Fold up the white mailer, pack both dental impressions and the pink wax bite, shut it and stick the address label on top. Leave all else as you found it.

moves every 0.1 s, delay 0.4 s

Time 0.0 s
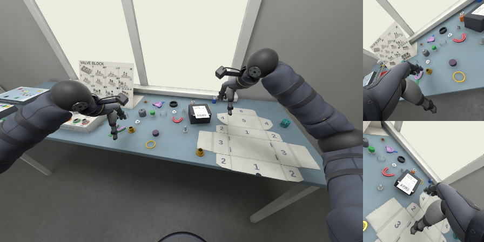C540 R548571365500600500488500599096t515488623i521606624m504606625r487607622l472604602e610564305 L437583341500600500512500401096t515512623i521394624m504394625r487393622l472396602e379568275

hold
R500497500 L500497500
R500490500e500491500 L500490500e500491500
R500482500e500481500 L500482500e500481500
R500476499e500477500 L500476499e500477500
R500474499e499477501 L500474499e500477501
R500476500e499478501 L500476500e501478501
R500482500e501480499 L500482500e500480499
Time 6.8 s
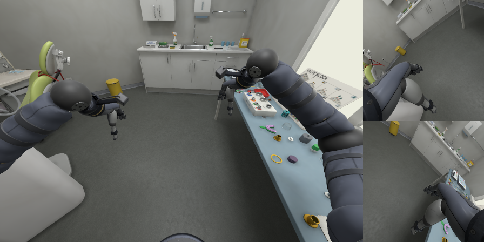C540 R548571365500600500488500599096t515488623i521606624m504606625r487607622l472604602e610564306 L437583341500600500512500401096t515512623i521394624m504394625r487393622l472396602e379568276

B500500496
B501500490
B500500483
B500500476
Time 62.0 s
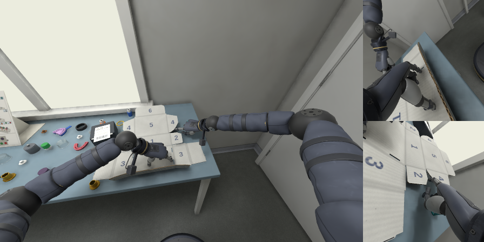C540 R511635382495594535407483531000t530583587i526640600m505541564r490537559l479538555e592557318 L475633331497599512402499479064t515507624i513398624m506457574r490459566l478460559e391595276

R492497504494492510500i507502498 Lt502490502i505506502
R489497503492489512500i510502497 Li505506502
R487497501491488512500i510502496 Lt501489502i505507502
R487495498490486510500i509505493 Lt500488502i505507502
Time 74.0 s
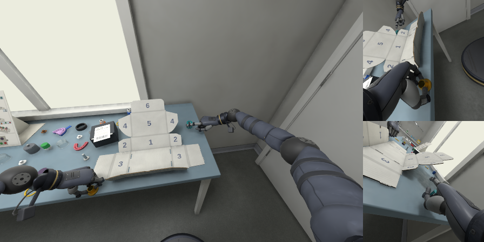C540 R529635385463593506408463513000t530583586i527643597m505541564r490537559l479538555e595581311 L409634299498600498419497442010t518472607i518437608m506457568r490460561l479460555e364552221

L496500515
L496500514m500499498r500499499l500499499
L495500513
L492500507
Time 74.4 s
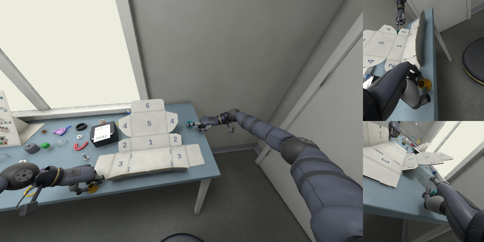C540 R529635385463593506408463513000t530583586i527643597m505541564r490537559l479538555e595581311 L408634303498600498419497442010t518472607i518437608m506457565r490459558l479459552e363554223

L489500499m500499500r499499499
L488500495
L488500494
L488500494
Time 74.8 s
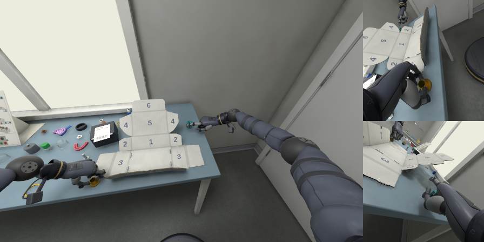C540 R529635385463593506408463513000t530583586i527643597m505541564r490537559l479538555e595581311 L406634308498600498419497442011t518472607i518437608m506456563r490458556l478458551e363560226

L489500495
L493500497
hold
hold
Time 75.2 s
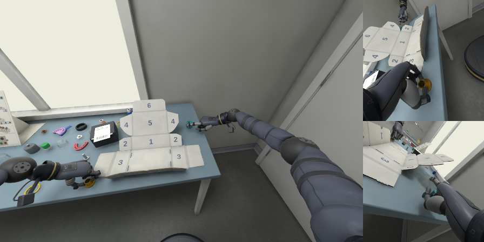C540 R529635385463593506408463513000t530583586i527643597m505541564r490537559l479538555e595581311 L401634306498600499419497442011t518472607i518436608m506455563r490457556l478458551e363556224

hold
Lt500498499i501504499
Lt500499500i500501500
Lt500502500i500498500
Lt500503500i500497500
Lt500505501i500496499
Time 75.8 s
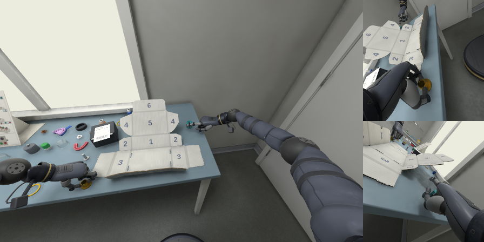C540 R529635385463593506408463513000t530583586i527643597m505541564r490537559l479538555e595581311 L399634305498600498419497442011t518472607i518436608m506455563r490457556l478458551e363555223

Lt499508500i499492500m500501503r500501502l500501501
Lt497512504i497485504m500501507r501503503l500500503
Lt497514512i497480516m500502507r500502506l500501504
Lt499520516i499476516m500500506r500501504
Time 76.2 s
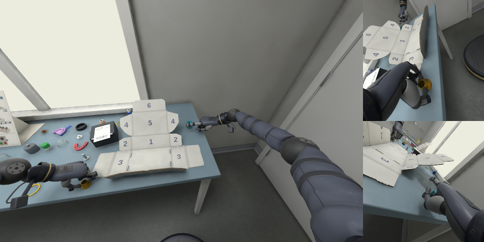C540 R529635385463593506408463513000t530583586i527643597m505541564r490537559l479538555e595581311 L399634305498600498419497442016t518475607i518433608m506455563r490457556l478458551e363555223

Lt502518512m500500505r500500503l501502505
Lt501512505i501487503r500500502l501502503
Lt500505501i501493500r500500502l501501503
L500504499t499502500r500500502
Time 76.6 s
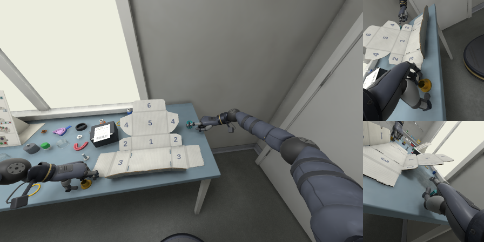C540 R529635385463593506408463513000t530583586i527643597m505541564r490537559l479538555e595581311 L399633306498600499419498442042t515492619i515413623m506457571r490460561l478459555e363555223

Lt499501500r500500502
Lr500500502l500500501
hold
Li501500500
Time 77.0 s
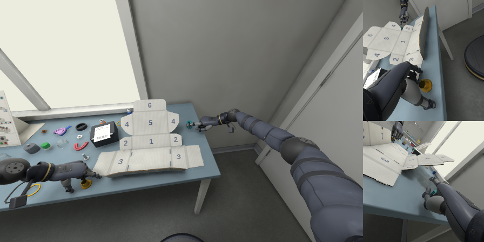C540 R529635385463593506408463513000t530583586i527643597m505541564r490537559l479538555e595581311 L399633306499600499419498442060t516504625i515401626m506456574r490460563l479461558e363555223

Lt500499500
L500498500t500494501i500506501m500500499r500500499l501500499
L500490499t500490501i500510502m500500497r500500497l501500497
L501483501499498500500t500502500i500501500m500500501r500500501l501500500
L504482505499495499500t500505499l500500501
L507487510498491498500m500500502r500500502
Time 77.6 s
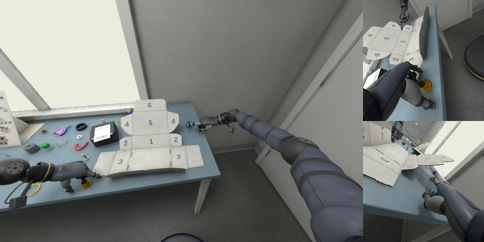C540 R529635385463593506408463513000t530583586i527643597m505541564r490537559l479538555e595581311 L399633305499600499419498442061t515504625i515400625m506456574r490460566l478461560e363555223

L510491515498487496500
L511493517498484495500
L511493518497483495500
L512494518497483496500
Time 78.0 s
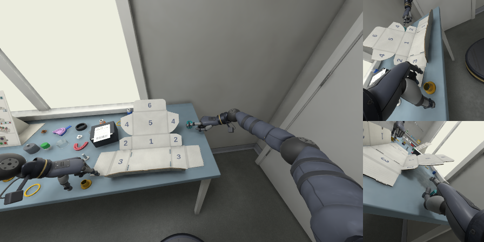C540 R529635385463593506408463513000t530583586i527643597m505541564r490537559l479538555e595581311 L400627307500600497423498436059t515504625i515403626m506457574r490460566l479461559e363553223

L512494518497483496500
L512495517498483495500
L510496516498482495500
L508498514498482495500
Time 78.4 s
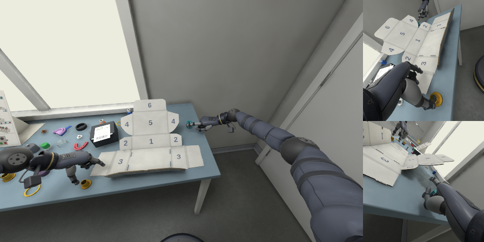C540 R529635385463593506408463513000t530583586i527643597m505541564r490537559l479538555e595581311 L405624314507600494438500421060t515505624i515402626m506457574r490460566l479461559e363557225

L506500512499483495500
L504503510499483495500
L503506509499483495500e500501503
L502507508499483495500
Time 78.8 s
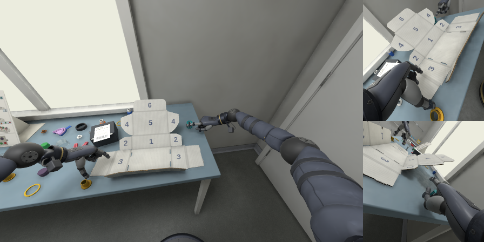C540 R529635385463593506408463513000t530583586i527643597m505541564r490537559l479538555e595581311 L409622321515599494460500408060t515505624i515402626m506457574r490460566l479461559e364562228

L502506508499483495500
L502509507499483495500
L501512507500483496500
L501517505500486497500
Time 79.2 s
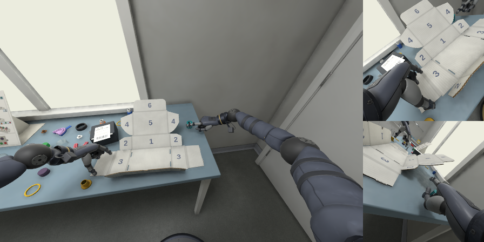C540 R529635385463593506408463513000t530583586i527643597m505541564r490537559l479538555e595581311 L411624325524597497484501401060t515505624i515402626m506457574r490460566l479461559e364564230

L501523502500492499500
R495499502 L500526500500497500500
R485497504 L500524499
R482497505 L499524498i500499500
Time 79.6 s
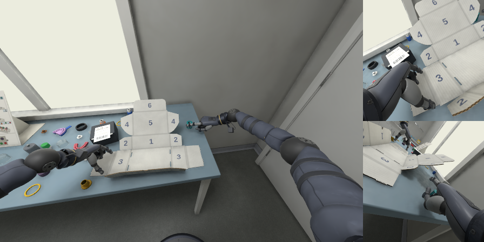C540 R529635385463593506408463513000t530583586i527643597m505541564r490537559l479538555e595581311 L412628329530595503508501400060t515505624i515402626m506457574r490460566l479461559e364567232

R488500505 L500524498497500500500
Lt498498501
Lt497497501i498498499
hold
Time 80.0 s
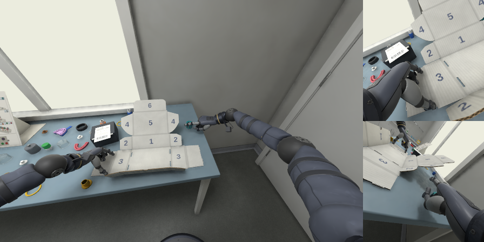C540 R524634387463593506408463513000t530583586i527643597m505541564r490537559l479538555e591581314 L411634331531595507513503401062t516506624i516403626m506457574r490460566l479461559e364571234

Li498497499
Lt497496500
R498502504 Li498497499
R498502505 Lt496496501
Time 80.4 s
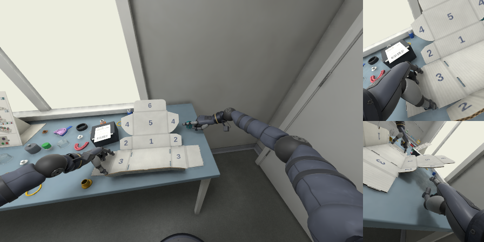C540 R523634387463593506408463513000t530583586i527643597m505541564r490537559l479538555e590581314 L411633331531595507513503401062t517506624i516403626m506457574r490460566l479461559e364570234

Li498497499
Lt496495501
Li498497499
R496503503
R480504502500499503500 Lt496495501i498497499
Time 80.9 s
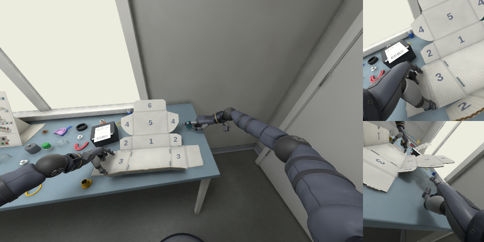C540 R523633387463593506408463513000t530583586i527643597m505541564r490537559l479538555e590581314 L411633331531595506513503401062t516506624i515403625m506457574r490460566l479461559e364570234

R461506499500497506500
R450506497500495507500 Lt496494501
R449504495500495507500e474509506
R455500493500494506500e479504505
R464495491500493503500
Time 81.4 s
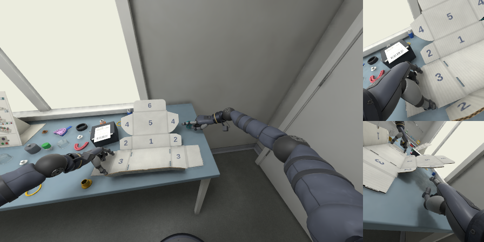C540 R518634387460591506409460511000t530583586i527643597m505541564r490537559l479538555e586584315 L411633331531595506513502401062t515506624i515402625m506457574r490460566l479461559e364570234

R476488489500489499500 Lt495494501
R487484488500486495500
R494483489501486492500
R495485488501486490500
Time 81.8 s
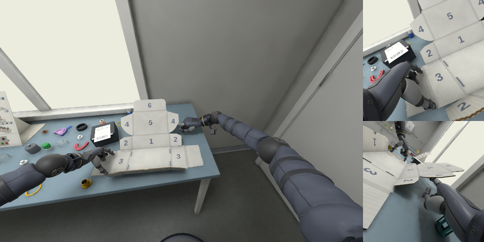C540 R499633383451587502413451504000t530583586i527643597m505541564r490537559l479538555e576586317 L412633331531595506513502401061t515506624i515402625m506457574r490460566l479461559e364570234

R494487487501487488500i501501499 Lt495493500
R492488485501488487500 Li499497500
R491490480502491486500i502501499
R491493477503493485500e507475504
